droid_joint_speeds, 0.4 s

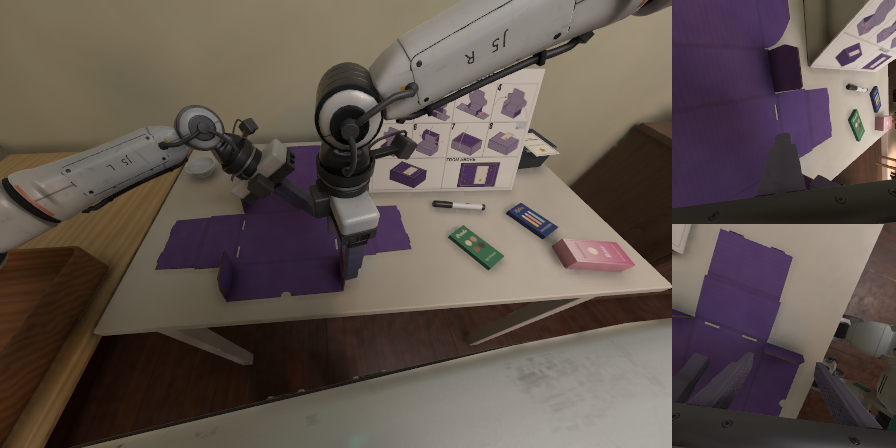R joints 127 20 -122 116 -63 62 -16, 361 -66 880, 1 0 -100, -99 -10 -1, 92. L joints 78 28 -80 87 -75 63 -134, 491 -29 857, -6 -62 -78, -7 -78 63, 0. Torso joints 277. Base. Camera 144 -14 1239, 61 -12 -78, -19 -98 0

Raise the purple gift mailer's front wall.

[0.02, -0.05, -0.03, -0.02, 0.04, -0.03, 0.37, 0.28, 0.00, 0.00, 0.00, 0.00, 0.00, 0.00, 0.00, 1.00, 0.000, 0.000, 0.000, 0.000]
